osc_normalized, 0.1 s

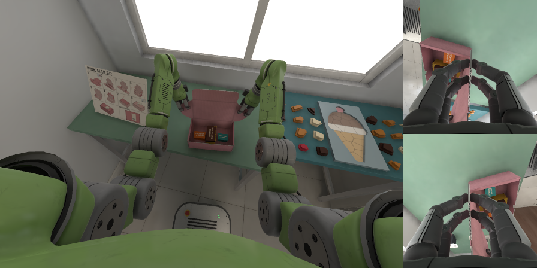R 619 -158 990, 6 20 -98, -97 24 -1, 0, tips 19 -7 145, 18 6 145, -18 6 145, -18 -6 146. L 618 150 990, 6 -20 -98, 97 25 0, 0, tips 19 7 146, 18 -5 146, -18 -6 147, -18 6 146. Base. Head 6 58. Camera 104 7 1557, 53 6 -85, 11 -99 0

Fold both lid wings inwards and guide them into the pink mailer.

[-0.017, 0.006, -0.002, 0.000, -0.002, -0.103, 1.00, 0.000, 0.000, 0.000, 0.000, 0.000, 0.000, 0.000, 0.000, 0.000, 0.000, 0.000, 0.000, -0.015, -0.009, -0.001, 0.001, -0.002, 0.102, 1.00, 0.000, 0.000, 0.000, 0.000, 0.000, 0.000, 0.000, 0.000, 0.000, 0.000, 0.000, 0.000, 0.000, 0.000, 0.000, 0.000, 0.000]
